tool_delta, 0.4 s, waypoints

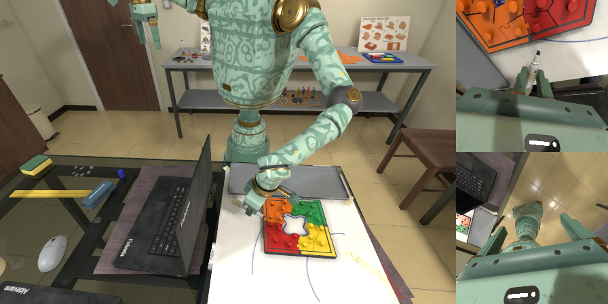R -289 183 873, 0 100 0, -65 0 76, 110. L 60 577 427, -21 97 13, -57 -1 -82, 20. Base. Camera 1390, -2 63 78, 100 3 0

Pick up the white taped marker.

R500500500 L508508502520498575487 B500500500
